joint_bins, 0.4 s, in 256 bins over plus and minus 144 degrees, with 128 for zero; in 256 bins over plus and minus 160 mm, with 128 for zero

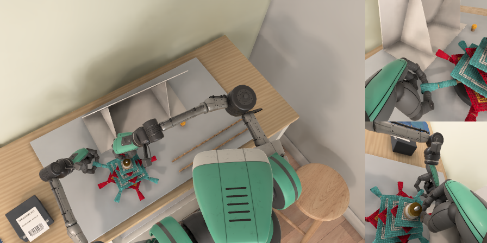R joints 119 13 -90 98 86 -61 33, 458 159 980, 1 -2 -100, 55 83 -1, 0, tips 15 38 121, 19 48 121, 6 44 65, -10 41 58, -21 41 53. L joints 49 46 -20 81 96 -86 -16, 542 245 843, -37 -43 -82, -77 64 1, 5, tips 17 -31 107, 19 -57 110, 6 -45 63, -10 -43 55, -22 -42 51. Torso joints 168. Base. Camera -45 374 2261, 35 -33 -88, -57 -82 8

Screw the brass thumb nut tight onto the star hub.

133 125 125 130 123 122 149 0 124 117 134 125 146 136 128 127 135 128 127 135 127 127 134 128 128 128 128 128 128 128 0 128 128 128 128 128 128 128 128 128 128 128 128 128 128 128 127 128 128 128
